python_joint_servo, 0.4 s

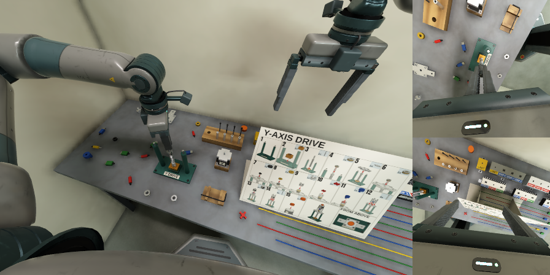R joints 110 43 -83 116 -68 102 -104, 498 -200 1129, 0 0 -100, 0 -100 0, 128. L joints 104 46 -101 135 -84 83 -163, 436 194 964, 0 0 -100, -94 -33 0, 9. Torso joints 677. Base. Head 9 50. Camera 132 12 1397, 63 10 -77, 15 -99 0
right.servo_j([1.917, 0.756, -1.449, 2.020, -1.183, 1.775, -1.821])
right.gripper.move(0.128)
left.servo_j([1.813, 0.806, -1.756, 2.351, -1.464, 1.450, -2.849])
left.gripper.move(0.009)
torso.move(0.677)
base.move(0.000, 0.000, 0.000)
head.move(0.151, 0.872)

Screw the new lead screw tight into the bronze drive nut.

left.servo_j([1.811, 0.805, -1.754, 2.349, -1.461, 1.451, -2.870])
left.gripper.move(0.021)
head.move(0.151, 0.870)
